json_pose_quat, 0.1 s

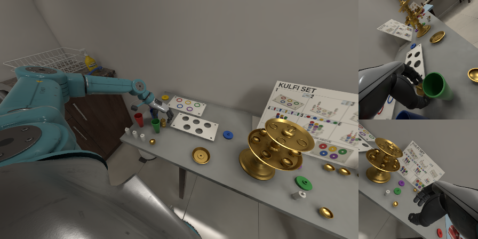R 409 -353 255, 1 0 -100, 98 20 1, 30, tips 15 25 124, 24 70 125, 6 70 125. L 442 413 52, 0 0 -100, -61 79 0, 43, tips 15 -18 124, 24 -76 126, 6 -76 125. Base. Head 39 46. Camera 135 51 535, 55 44 -72, 63 -78 0
{"right": {"position": [0.409, -0.353, 0.255], "rotation": [0.001, 0.633, 0.774, 0.004], "gripper": 0.030, "thumb": [0.015, 0.025, 0.124], "index": [0.024, 0.070, 0.125], "middle": [0.006, 0.070, 0.125]}, "left": {"position": [0.442, 0.413, 0.052], "rotation": [0.001, 0.324, -0.946, -0.002], "gripper": 0.043, "thumb": [0.015, -0.018, 0.124], "index": [0.024, -0.076, 0.126], "middle": [0.006, -0.076, 0.125]}, "base": [0.000, 0.000, 0.000], "head": [0.675, 0.797]}

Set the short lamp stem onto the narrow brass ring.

{"right": {"position": [0.409, -0.353, 0.256], "thumb": [0.015, 0.026, 0.124]}, "left": {"position": [0.442, 0.413, 0.039], "rotation": [0.000, 0.325, -0.946, -0.001]}, "head": [0.674, 0.797]}
